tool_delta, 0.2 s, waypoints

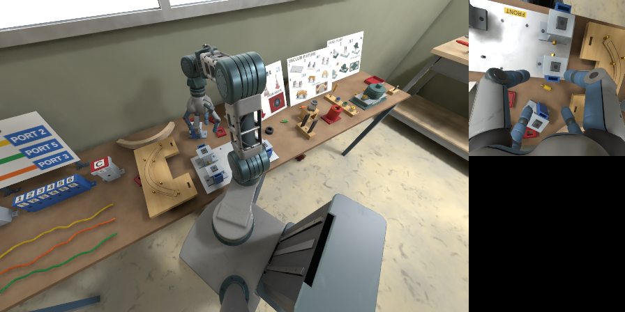R -147 527 525, -2 98 -21, -99 1 13, 91, tips 0 -55 158, 55 0 158, 0 55 157, -55 0 158. Base. Head -55 55. Camera 1546, 0 82 57, 100 0 0

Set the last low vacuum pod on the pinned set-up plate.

R482502500495506518501i500500500m500500500r499500500 B500500500
